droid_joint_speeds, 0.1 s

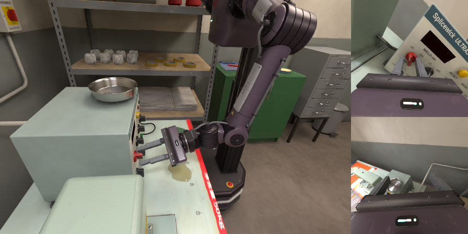R joints 131 32 -87 120 -58 -16 -22, 488 72 632, 75 53 -40, 54 -84 -11, 110. L joints 40 76 -117 79 62 -14 -53, 465 542 133, 96 13 -24, 24 -81 54, 31. Torso joints 815. Camera 427 937 503, -12 -85 -51, -99 11 5

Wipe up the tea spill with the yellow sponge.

[0.00, 0.00, 0.00, 0.00, 0.00, 0.00, 0.00, 0.00, 0.01, 0.03, 0.00, 0.06, 0.00, 0.00, -0.04, 0.72, 0.000]
